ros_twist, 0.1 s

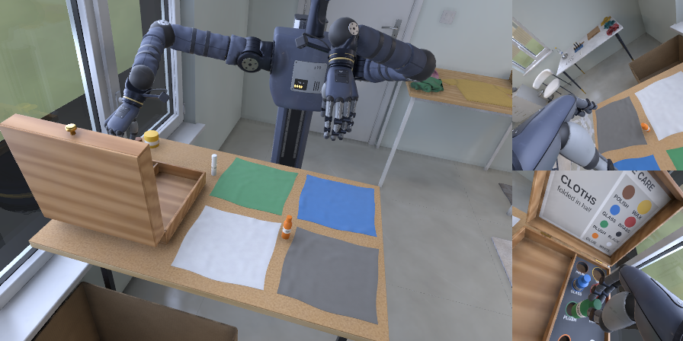R 520 -566 972, -1 0 -100, 89 -45 -1, 9, tips 15 32 124, 24 54 125, 6 58 125, -10 43 56, -22 42 51. L 610 -8 1175, 0 0 -100, -100 0 0, 96, tips 15 12 123, 21 -106 124, 4 -106 125, -13 -107 122, -28 -104 102. Base. Camera 1401 -193 1569, -81 2 -58, -4 99 9

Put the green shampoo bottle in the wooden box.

right_twist: {linear: {x: 0.021, y: -0.009, z: -0.069}, angular: {x: -0.02, y: 0.00, z: -0.03}}
right_gripper: {position: 0.000}
right_thumb: {thumb_x: 0.000, thumb_y: 0.000, thumb_z: 0.000}
right_index: {index_x: 0.000, index_y: 0.000, index_z: 0.000}
right_middle: {middle_x: 0.000, middle_y: 0.000, middle_z: 0.000}
right_ring: {ring_x: 0.000, ring_y: 0.000, ring_z: 0.000}
right_little: {little_x: 0.000, little_y: 0.000, little_z: 0.000}
left_twist: {linear: {x: 0.000, y: 0.000, z: 0.000}, angular: {x: 0.00, y: 0.00, z: 0.00}}
left_gripper: {position: 0.096}
left_thumb: {thumb_x: 0.000, thumb_y: 0.000, thumb_z: 0.000}
left_index: {index_x: 0.000, index_y: 0.000, index_z: 0.000}
left_middle: {middle_x: 0.000, middle_y: 0.000, middle_z: 0.000}
left_ring: {ring_x: 0.000, ring_y: 0.000, ring_z: 0.000}
left_little: {little_x: 0.000, little_y: 0.000, little_z: 0.000}
cmd_vel: {linear: {x: 0.000, y: 0.000}, angular: {z: 0.00}}
